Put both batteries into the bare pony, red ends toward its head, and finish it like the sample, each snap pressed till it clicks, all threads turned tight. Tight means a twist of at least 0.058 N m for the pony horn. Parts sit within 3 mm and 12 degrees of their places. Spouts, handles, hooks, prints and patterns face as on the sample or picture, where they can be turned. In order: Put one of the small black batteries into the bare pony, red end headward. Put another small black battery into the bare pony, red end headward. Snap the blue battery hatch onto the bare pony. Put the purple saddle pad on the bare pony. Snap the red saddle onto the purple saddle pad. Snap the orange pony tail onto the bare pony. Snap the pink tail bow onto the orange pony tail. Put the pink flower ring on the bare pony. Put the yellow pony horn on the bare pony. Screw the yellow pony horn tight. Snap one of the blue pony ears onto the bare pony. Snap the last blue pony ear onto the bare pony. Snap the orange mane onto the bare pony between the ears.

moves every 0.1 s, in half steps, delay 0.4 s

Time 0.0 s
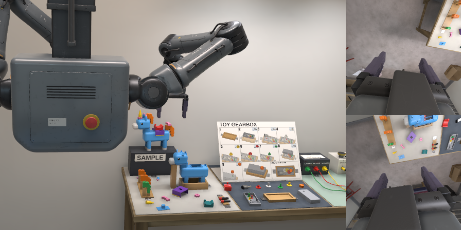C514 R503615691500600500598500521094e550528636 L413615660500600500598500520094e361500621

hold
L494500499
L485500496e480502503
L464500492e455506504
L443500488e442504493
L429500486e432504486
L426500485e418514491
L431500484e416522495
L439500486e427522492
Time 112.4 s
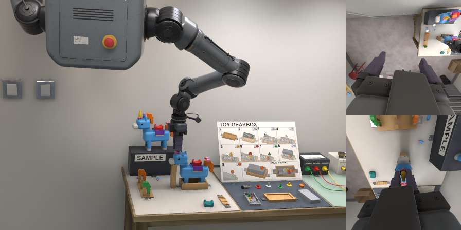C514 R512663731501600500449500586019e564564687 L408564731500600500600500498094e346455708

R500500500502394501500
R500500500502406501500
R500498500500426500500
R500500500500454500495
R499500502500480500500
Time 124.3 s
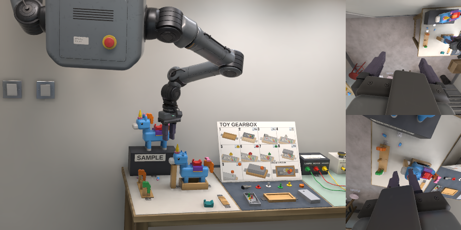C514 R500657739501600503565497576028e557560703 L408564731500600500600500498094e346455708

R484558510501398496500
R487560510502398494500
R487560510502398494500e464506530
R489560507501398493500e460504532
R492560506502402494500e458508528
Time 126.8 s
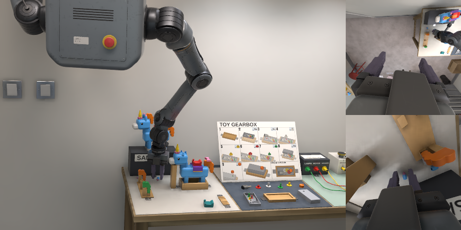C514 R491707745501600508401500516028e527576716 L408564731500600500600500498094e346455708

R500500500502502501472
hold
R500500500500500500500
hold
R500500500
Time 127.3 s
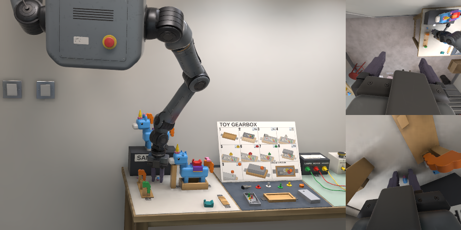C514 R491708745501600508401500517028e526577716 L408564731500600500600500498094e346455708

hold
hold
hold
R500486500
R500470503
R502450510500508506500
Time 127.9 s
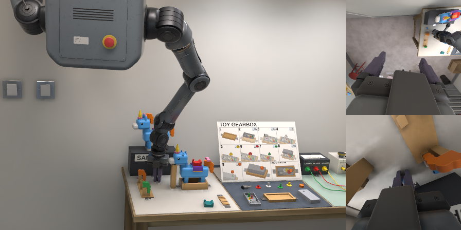C514 R491708745501600508401500517009e527577716 L408564731500600500600500498094e346455708

R504434514501518514500
R510428522501536527500
R511430527499552538500
R514432530494560547500e577464458
R517432530491562550500
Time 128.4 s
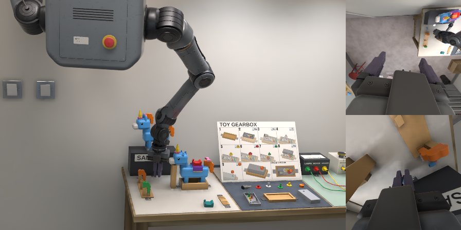C514 R491698747497600509403495524009e536571716 L408564731500600500600500498094e346455708

R522430527489562553500
R526432519486560557500
R531432510488558561500
R533432499490556562500
R537436484492554569500
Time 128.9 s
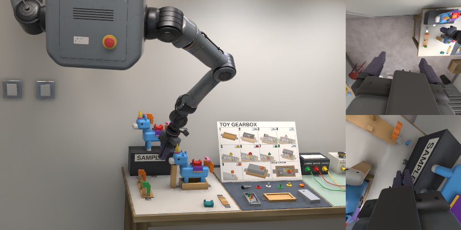C514 R496679755462591515440463571009e556562703 L408564731500600500600500498094e346455708

R539440475493550573500
R542448462494546579500
R542454454494540584500
R539466444492530587500
R535480440490522586500
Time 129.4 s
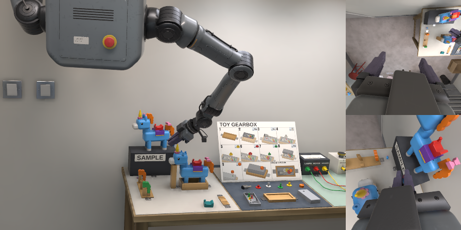C514 R505660754427558537510456589009e569558682 L408564731500600500600500498094e346455708

R528504445490514570500
R520526454493506552500
R509526477495502530500
R499520492
R498512499
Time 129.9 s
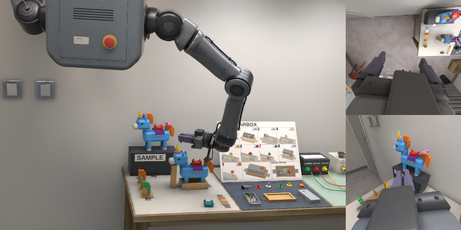C514 R516652740416501555554491583009e560577662 L408564731500600500600500498094e346455708

R497508500
R497506500
hold
R500504500
hold
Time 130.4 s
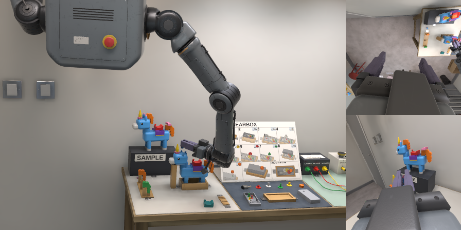C514 R517656737417491555556499583009e551585661 L408564731500600500600500498094e346455708

hold
hold
hold
R498504499
R497508500499502502500
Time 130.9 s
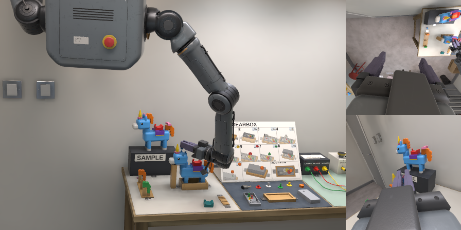C514 R517657737417491556556500583009e551586662 L408564731500600500600500498094e346455708

R497508500
R500508500
R500508500
R499508502
R500506500
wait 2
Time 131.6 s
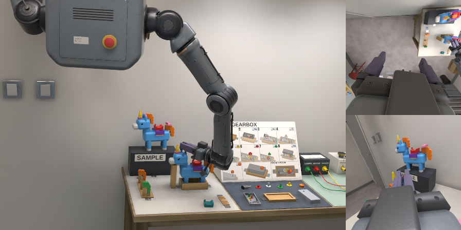C514 R517659737418491556556500583009e548588662 L408564731500600500600500498094e346455708

hold
R498504499
R500510497498500499500
R500516494496502499500
R501522490493502496500
R499524489491502495500
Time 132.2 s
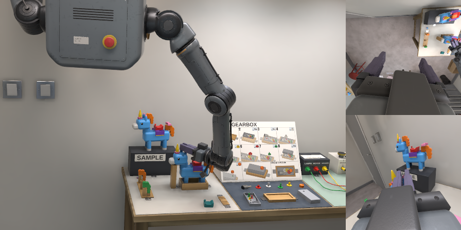C514 R516660737418491556556500583009e547589663 L408564731500600500600500498094e346455708

R499528486490502494500
hold
R500526487491502495500
R499518492494500495500
R500506497498498496500
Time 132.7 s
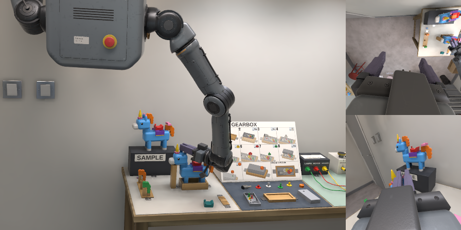C514 R516661737418490557557501582009e546589663 L409564731500600500600500498094e346455709

R501500498
R500494500
R500492500500500500500
hold
hold
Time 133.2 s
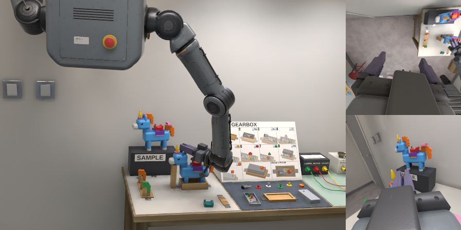C514 R516661737418491556556500583009e547589663 L408564731500600500600500498094e346456708

hold
hold
R500504500
R500506500500500500510
R499504502500500500509
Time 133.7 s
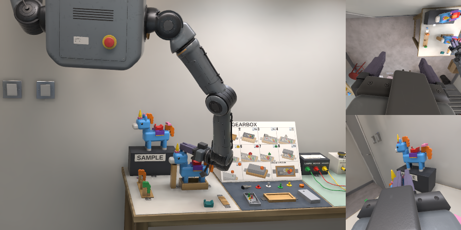C514 R516660737418491556556500583009e548588662 L408564731500600500600500498094e346455708

hold
hold
hold
hold
R501500498
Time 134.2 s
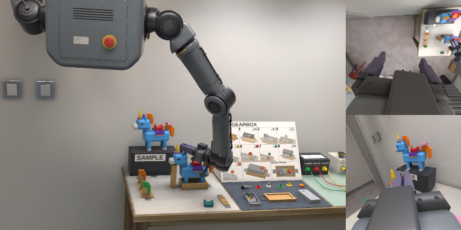C514 R516660737418491556556500583015e547588663 L408564731500600500600500498094e346455708

R511494493
R520484486
R538468474500500494500
R548454465499500489500
R540442468497502476500
R511438478494502464500e601368489
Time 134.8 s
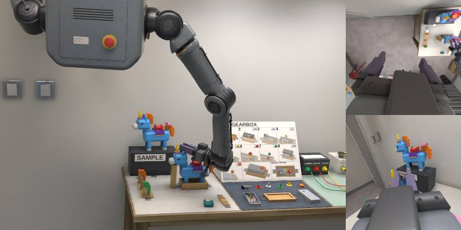C514 R518659736418491556556500583018e549587661 L408564731500600500600500498094e346455708

R470444498492500457500
R433454514492500454500
R400474528492500451500
R382494534490498450500
R376512542489494451500
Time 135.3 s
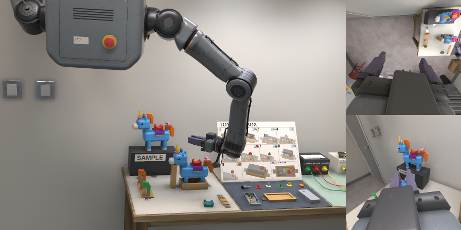C514 R525646729419512557556491582018e572558657 L408564731500600500600500498094e346456708

R382528544489492451500
R390548543490492450500
R401566540487492450500
R415586536484492450500
R430602530486490452500
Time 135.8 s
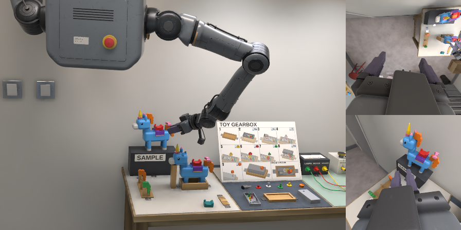C514 R493644740434555551544473586018e575552665 L408564731500600500600500498094e346455708

R445614522486490452500
R461618515483490452500
R477612509482488453500e398556571
R488600505482488456500
R495582503486490464500
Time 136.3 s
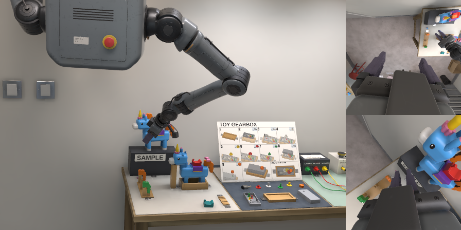C514 R472665748459582540524468592018e555579681 L408564731500600500600500498094e346455708

R497562500488492474500
R503542497492496485500
R503522500
R503512500
hold
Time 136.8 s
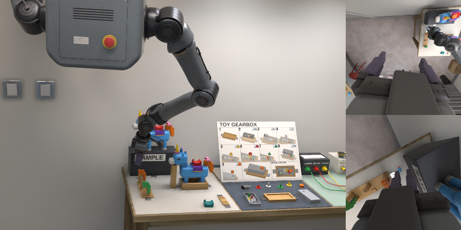C514 R467692750491597523503477597018e530590696 L408564731500600500600500498094e346455708

R498502499
hold
hold
hold
R500508500
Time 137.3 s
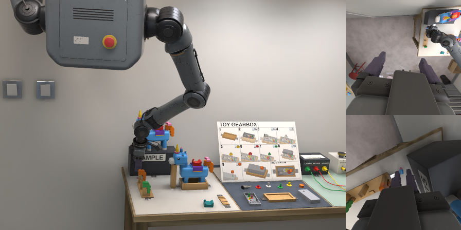C514 R467697750495598521501479598018e527591697 L408564731500600500600500498094e346455708

R502518501
R500528500501502498500
R503536500
R501534498
R503526500
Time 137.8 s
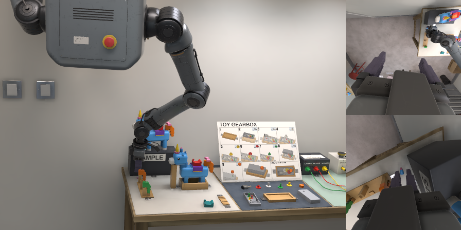C514 R467699750495598521501479598018e526591697 L408564731500600500600500498094e346455708

R500518500
R500512500
hold
hold
R499502502500500500482
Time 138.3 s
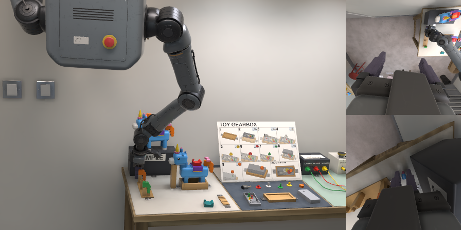C514 R468707750495598521502479598018e521593697 L408564731500600500600500498094e346455708

hold
hold
hold
hold
R499500502
hold
